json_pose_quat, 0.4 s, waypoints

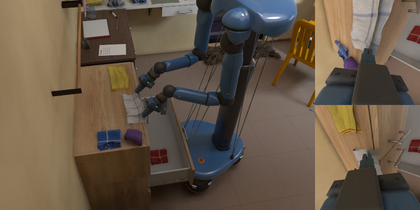R 517 -87 838, 66 0 -76, -76 0 -66, 2. L 502 131 837, 66 0 -75, -75 0 -66, 1. Base. Camera 643 1333 2124, -13 -70 -71, -98 17 1
{"right": {"position": [0.517, -0.087, 0.838], "rotation": [0.248, -0.663, 0.661, -0.247], "gripper": 0.002}, "left": {"position": [0.502, 0.131, 0.837], "rotation": [0.250, -0.661, 0.662, -0.250], "gripper": 0.001}, "base": [0.000, 0.000, 0.000]}

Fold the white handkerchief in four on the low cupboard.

{"right": {"position": [0.506, -0.089, 0.829], "rotation": [0.254, -0.661, 0.659, -0.252], "gripper": 0.018}, "left": {"position": [0.490, 0.130, 0.827], "rotation": [0.255, -0.659, 0.660, -0.254], "gripper": 0.018}}
